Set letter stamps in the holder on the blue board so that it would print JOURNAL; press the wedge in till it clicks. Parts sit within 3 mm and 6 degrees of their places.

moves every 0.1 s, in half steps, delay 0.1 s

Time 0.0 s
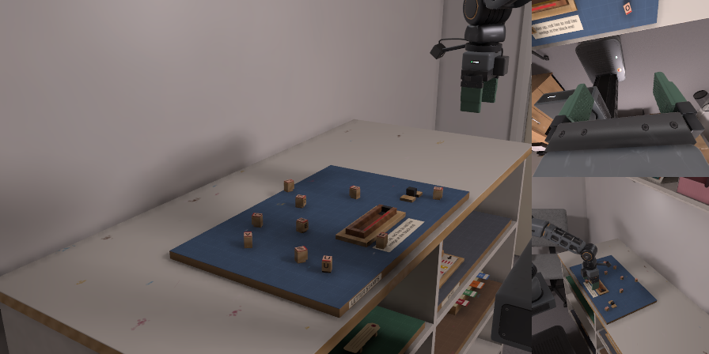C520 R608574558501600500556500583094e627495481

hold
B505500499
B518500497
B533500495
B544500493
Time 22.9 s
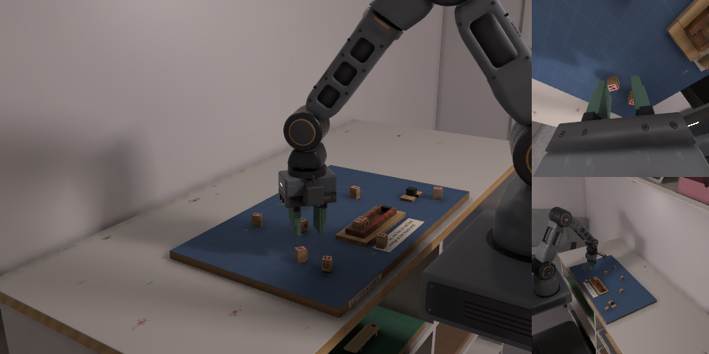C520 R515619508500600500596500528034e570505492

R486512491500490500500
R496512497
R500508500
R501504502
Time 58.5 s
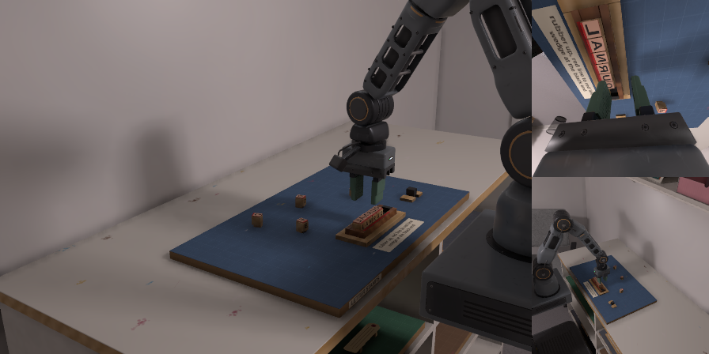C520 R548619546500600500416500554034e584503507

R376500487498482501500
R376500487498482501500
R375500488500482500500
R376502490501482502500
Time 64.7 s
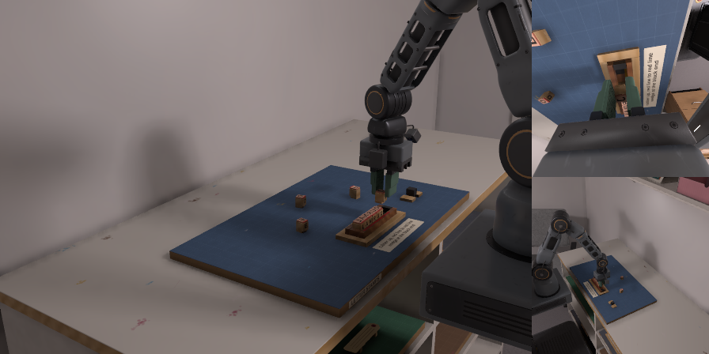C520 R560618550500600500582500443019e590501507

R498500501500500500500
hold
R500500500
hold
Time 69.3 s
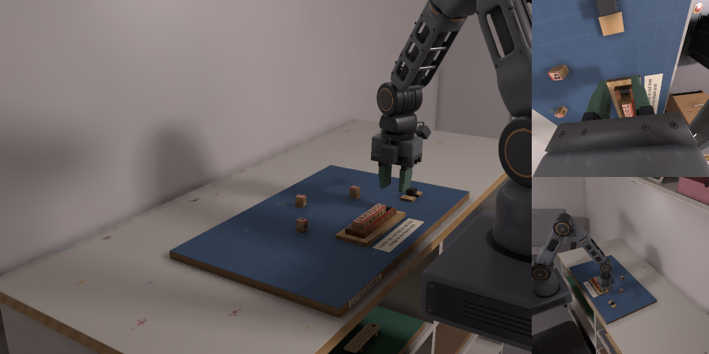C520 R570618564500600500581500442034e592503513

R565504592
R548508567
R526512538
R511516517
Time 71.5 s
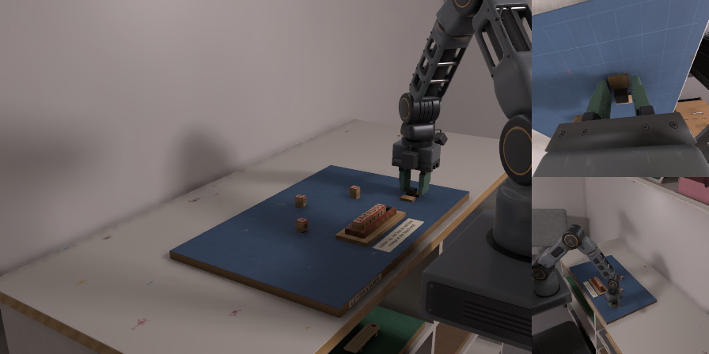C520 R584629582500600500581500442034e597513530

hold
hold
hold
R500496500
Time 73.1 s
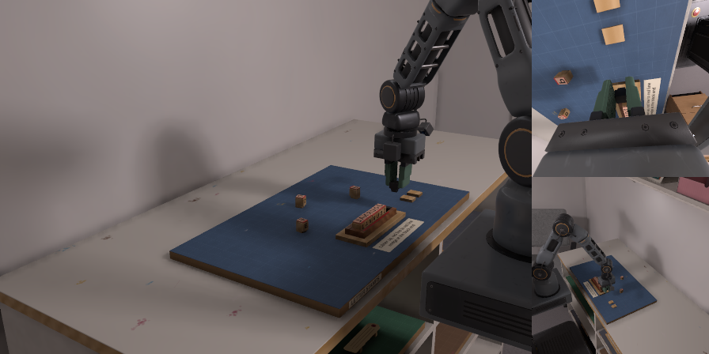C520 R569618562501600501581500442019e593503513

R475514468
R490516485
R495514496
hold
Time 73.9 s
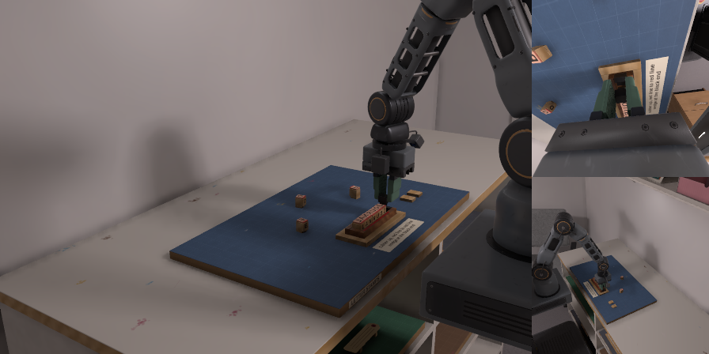C520 R562621553500600500581500441019e589503511

hold
R500502500
R499506498
R499510498
R502512499
R502512499
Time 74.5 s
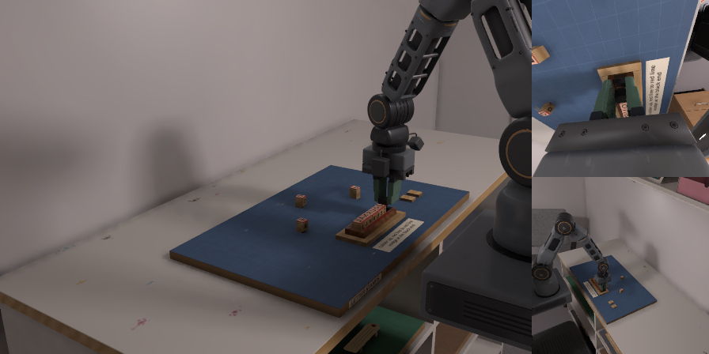C520 R562623553500600500581500441019e588504512

R500510500
R500510500
R500510500
R500508500
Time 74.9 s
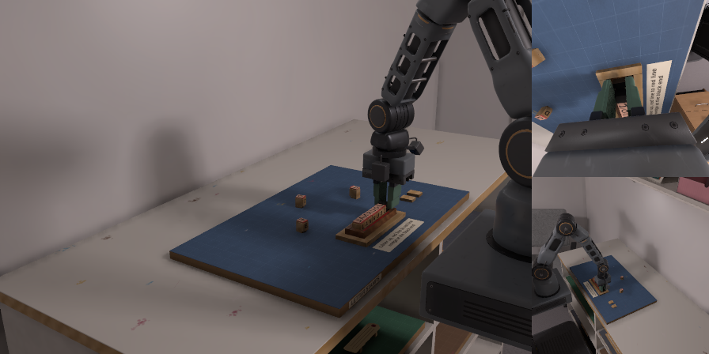C520 R562626553500600500581500441019e587505514

hold
hold
R500506500
R500514500
R500518500
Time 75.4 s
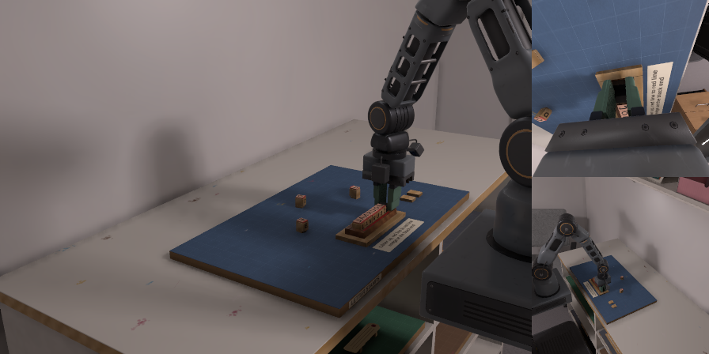C520 R562626553500600500581500441019e587505514

R500520500
R500522500
hold
R500516500
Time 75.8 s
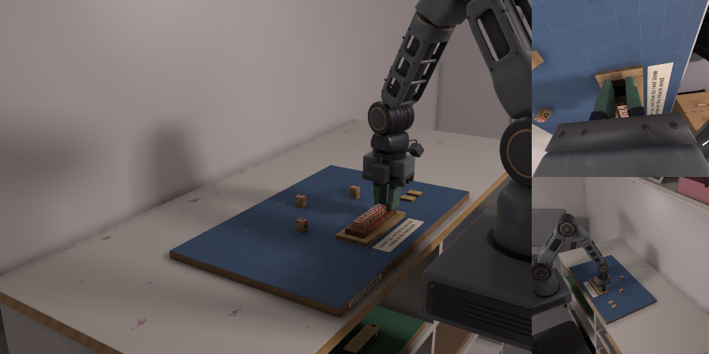C520 R563626553500600500581500441019e587506515

R500512500
R500508500
R500504500
hold
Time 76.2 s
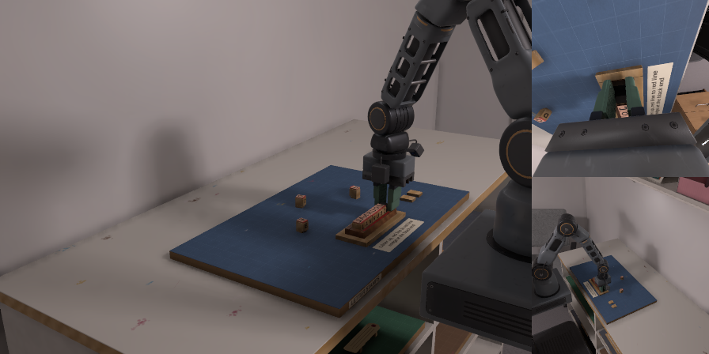C520 R563626553500600500581500441019e587505514

hold
R500500500
hold
hold
hold
R500500500500500500515
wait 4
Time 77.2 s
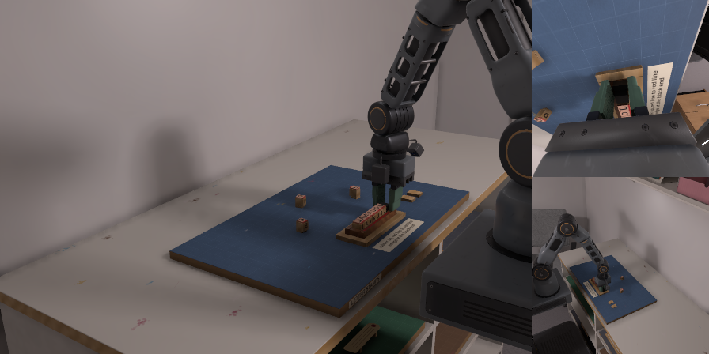C520 R563626553500600500581500441029e587505514

hold
R500496500
R500488500
R500472500
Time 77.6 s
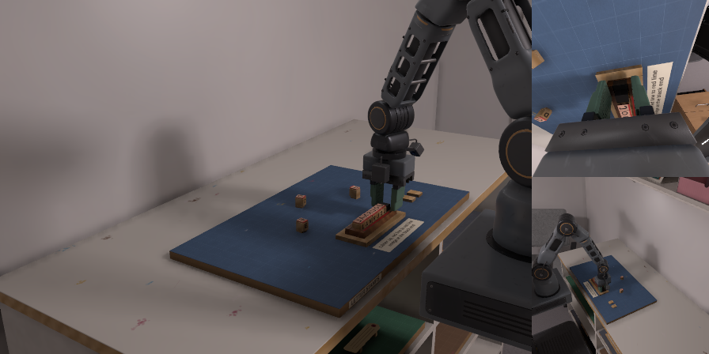C520 R563625553500600500581500441034e587505514

R500452500
R500436500
R500428500
R500430500
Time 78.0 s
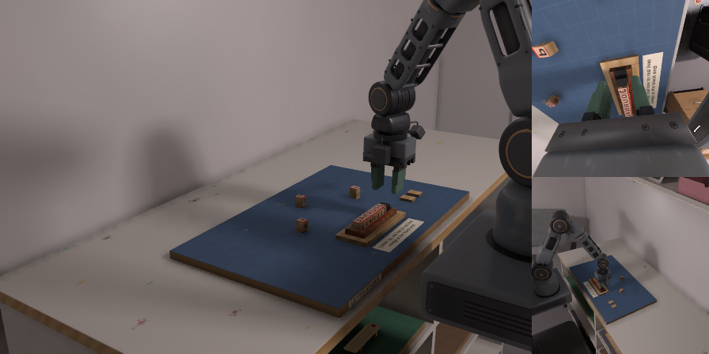C520 R563614553500600500581500441034e591501508

R500442500
R498456501
R498474501
R500490500
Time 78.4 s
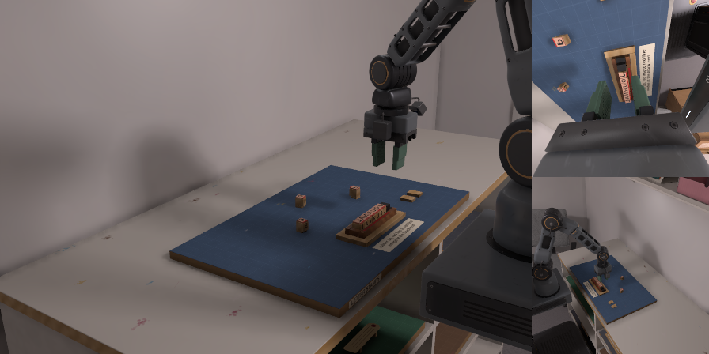C520 R562602553500600500581500441034e596497500

hold
R500500500
hold
hold
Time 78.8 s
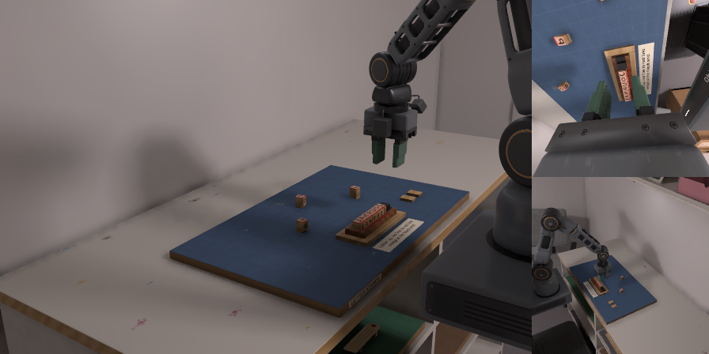C520 R563602553500600500581500441034e597497499

hold
hold
hold
hold
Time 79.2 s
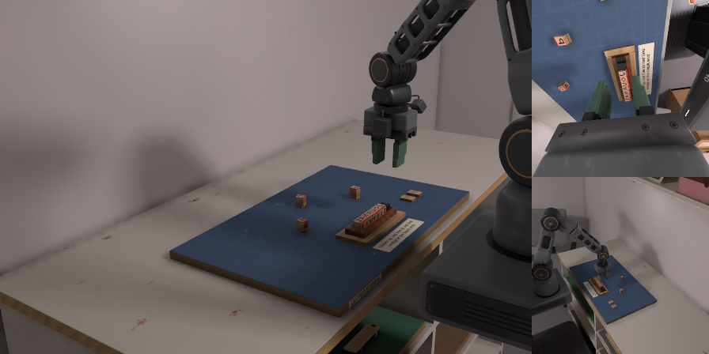C520 R562602553500600500581500441034e597497499

done
